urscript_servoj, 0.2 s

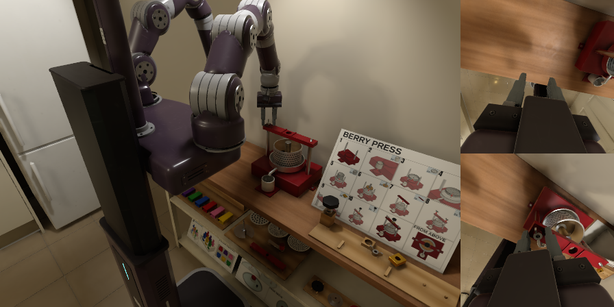R joints -24 47 23 70 0 39 -17, 499 7 1028, 1 0 -100, 66 -75 0, 33. L joints 3 33 23 106 0 17 0, 418 209 1033, 1 0 -100, 6 -100 0, 45. Torso joints 888. Base. Camera -337 -653 1539, 58 62 -53, 71 -70 -4
servoj([-0.4189, 0.8243, 0.4006, 1.2305, 0.0007, 0.6757, -0.3027]) # right
rq_move(167) # right
servoj([0.0547, 0.5760, 0.3978, 1.8577, -0.0065, 0.2966, 0.0084]) # left
rq_move(133) # left
set_torso([0.888])
set_base([0.000, 0.000, 0.0000])

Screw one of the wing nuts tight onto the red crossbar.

servoj([-0.4161, 0.8194, 0.4060, 1.2373, 0.0056, 0.6626, -0.3544]) # right
servoj([0.0548, 0.5751, 0.3982, 1.8589, -0.0063, 0.2958, 0.0082]) # left
set_base([0.000, 0.000, -0.0003])
